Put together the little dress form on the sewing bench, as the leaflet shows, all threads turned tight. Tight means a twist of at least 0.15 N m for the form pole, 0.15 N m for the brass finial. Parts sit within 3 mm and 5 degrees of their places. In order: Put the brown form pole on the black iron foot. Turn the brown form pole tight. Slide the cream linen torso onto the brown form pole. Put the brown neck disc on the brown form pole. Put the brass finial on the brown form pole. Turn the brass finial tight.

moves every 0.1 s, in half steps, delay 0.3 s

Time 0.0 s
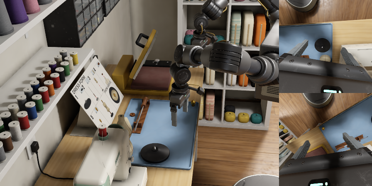C530 R570717704500600500454500411110e625616729 L535732596500600500454500411110e569640549

hold
R500496500 L500496500
R500488500e500488500 L500488500e500488500
R500476500e500474500 L500474500e500474500
R501462502e498462501 L501462502e500462500
R503454501e502456499 L503454501e502456499
R502442499e506450499 L503444501e504450500
R500448500e504452500 L500446500e503452501
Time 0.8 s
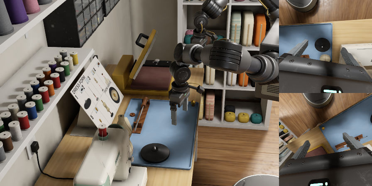C530 R569714704500600500454500411110e625614728 L535729596500600500454500411110e569638549

R500454500e500456500 L500454500e500456500
R501458502e498458501 L500458500e498456501
R500456500e500456500 L500458500e500456500
R500456500e500456500 L500456500e500456500
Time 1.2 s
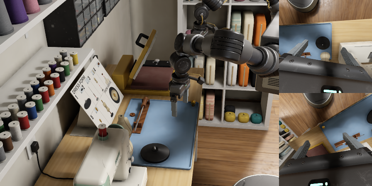C530 R570704704500600500454500411110e626604728 L535718596500600500454500411110e570628549

R500454500e500456500 L500454500e500456500
R503458501e498458501 L500456500e500458500
R501458502e500456500 L500458500e500456500
R501460502e500456500 L501458502e500456500
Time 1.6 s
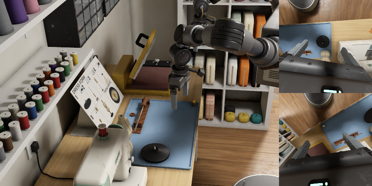C530 R569695704500600500454500411110e626595728 L535710596500600500454500411110e570619549

R500456500e500456500 L501456502e500456500
R502456499e500456500 L500454500e500456500
R500454500e500456500 L500456500e500456500
R500456500e500456500 L500456500e500458500
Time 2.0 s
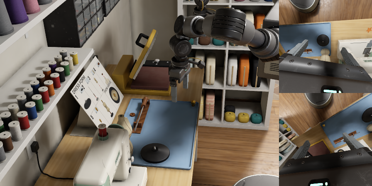C530 R570686704500600500454500411110e626586728 L535701596500600500454500411110e570610549

R500460500e498458501 L500460500e497458499
R500470500e494460501 L500468500e494462499
R500480500e494472501 L501480502e496474500
hold
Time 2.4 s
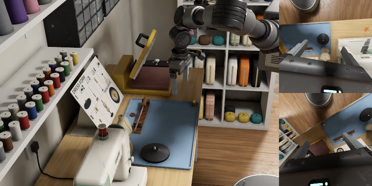C530 R570677704500600500454500411110e626577728 L535692596500600500454500411110e570602549

L500498500
hold
hold
hold
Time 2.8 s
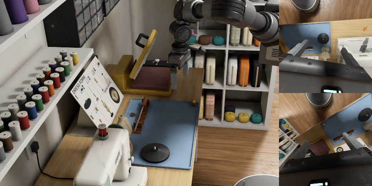C530 R570673704500600500454500411110e625572729 L535688596500600500454500411110e569596549

hold
B501500504
B504500514
B508500527
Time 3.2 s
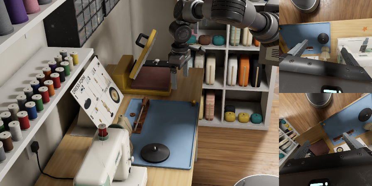C530 R570673704500600500454500411110e625572729 L535687596500600500454500411110e569596549

L501500497 B512500540
B515501550
R498500497 L500502496 B519501561
B521501568
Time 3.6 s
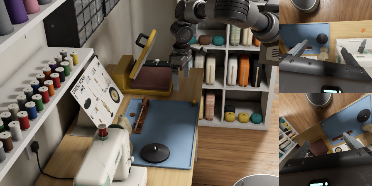C530 R567672701500600500457500410110e621572727 L536687592500600500457500410110e571596546

R499500498 B523502574
B524502579
L502498499 B525502581
B524502579
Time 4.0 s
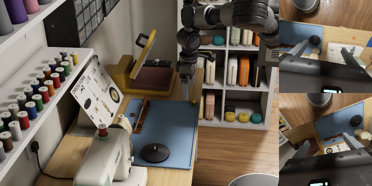C530 R552673682500600500475500403110e598572718 L543687569500600500475500403110e590596529

B524502577
R502498499 B522502571
B520501564
B517501556
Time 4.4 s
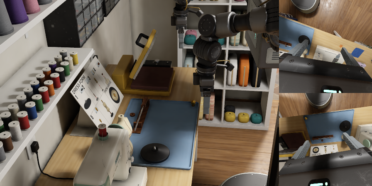C530 R541673660500600500496500400110e581572706 L556687547500600500496500400110e607596519

B514501547
R502500503 L499498503 B510501536
R502500503 B507501522
L499498503
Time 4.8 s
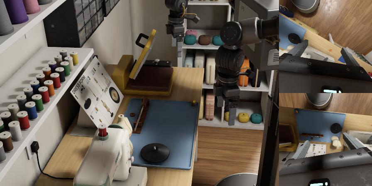C530 R535673638500600500515500401110e565572691 L570687530500600500515500401110e626596512

R500498507 L498498504
hold
L500498504
hold
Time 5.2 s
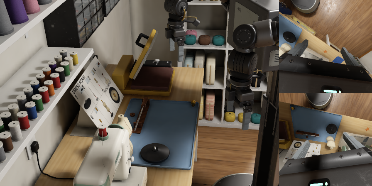C530 R534673629500600500522500402110e560572684 L577687524500600500522500402110e634596510

hold
hold
hold
hold
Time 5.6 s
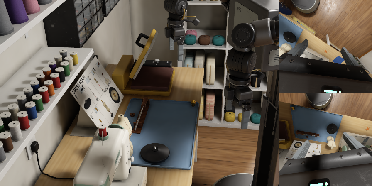C530 R534672630500600500522500402110e560572685 L577687525500600500522500402110e633596511

hold
R499512514501522502460 B500500500
R497526530502548503460e465516524
R494540544502570503460
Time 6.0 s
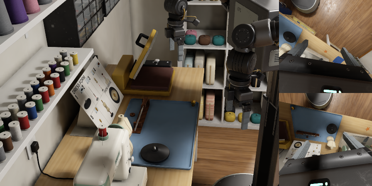C530 R534672630500600500522500402110e560572685 L577687525500600500522500402110e633596511

R489548551502580503460
R489552554501584506468
R489554554502588508500
R488554552502590508500
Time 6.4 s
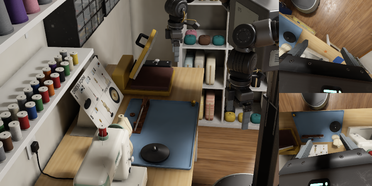C530 R533678636498600502486501401077e552576690 L577687524500600500522500402110e633596511

R486554551502588508500
R484556550502590508500e449550524
R482558551502590508500
R480558552502588508500
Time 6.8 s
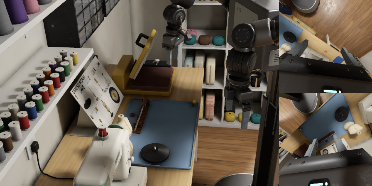C530 R530688646496600504437501422052e546580693 L577687525500600500522500402110e633596511

R480558552502588511500
R479558550503590512500e455564526
R480558548504588514500e456568524
R477558547504586514500e465560519
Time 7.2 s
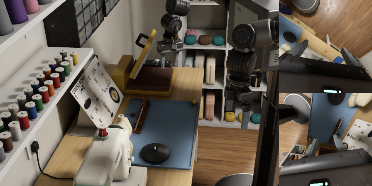C530 R527700656495599509403497474052e536590698 L577687525500600500522500402110e633596511

R477558547504588514500e466564521
R475558548502588515500e466572525
R474560546503588517500e471570522
R474560546504588518500
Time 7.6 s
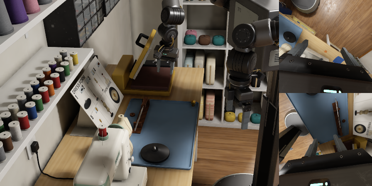C530 R522713667493599516411487543052e526606704 L577687525500600500522500402110e633596511

R475558543505588520500
R475558543506586522500
R473558545506586522500
R472558543507584524500
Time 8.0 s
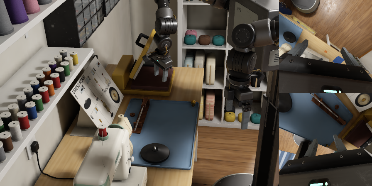C530 R516725676494597522455477586052e521620708 L577687525500600500522500402110e633596511

R472560543508586525500
R471560541510584527500e493558497
R471560541509584530500e497560495
R471558541509582530500e498560497
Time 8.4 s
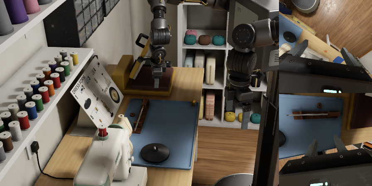C530 R511737685495595530515471594052e519633709 L577687525500600500522500402110e633596511

R473560540510582531500e502558487
R470558539511582533500
R472558538513580537500
R472558538516580537500
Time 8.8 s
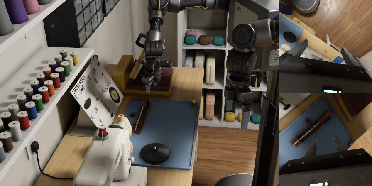C530 R506748692497592538565473571052e518642709 L577687525500600500522500402110e633596511

R474558537516576537500
R478552532513562532500
R483544529510548527500
R489530521506530517500
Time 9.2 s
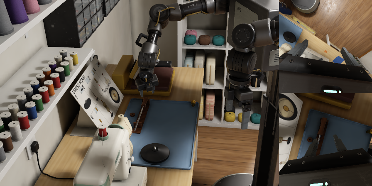C530 R499762701500587549599492513052e521661703 L577687525500600500522500402110e633596511

R496518512504516510500
R498506504
R498500501501502502500
R500500500
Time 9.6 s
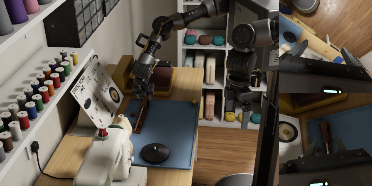C530 R496770706502584554598508484052e523669701 L577687525500600500522500402110e633596511

hold
hold
hold
L503500501502498499500
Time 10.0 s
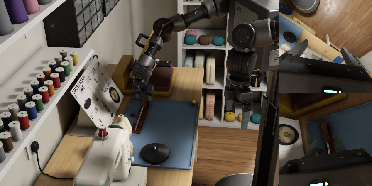C530 R495770707502584554598510481052e524670700 L577687525500600500522500402110e633596511

L507502500504496500500
L513504502507494500500
L517506501510492501500e524512493
L521508504513490499500e528512492
L525508506518488498500e533520489
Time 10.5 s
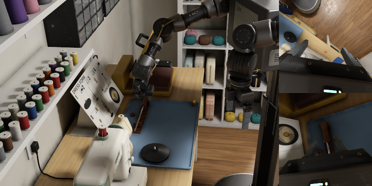C530 R495771707502584554598510481052e524670700 L577688525500600502523502403110e634597510

L526512512522486498500e540530485
L527514517526484500500e546536483
L528518523531484500500e546542483
L527518528534486498500e541548482
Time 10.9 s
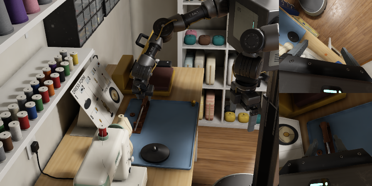C530 R496770707502584554598510481052e524670700 L582689526500599513531512406110e639600508

L525520536538486498500e538560481
L518518545541488498500e538566481
L513518555544490499500e533574482
L509514565548492498500
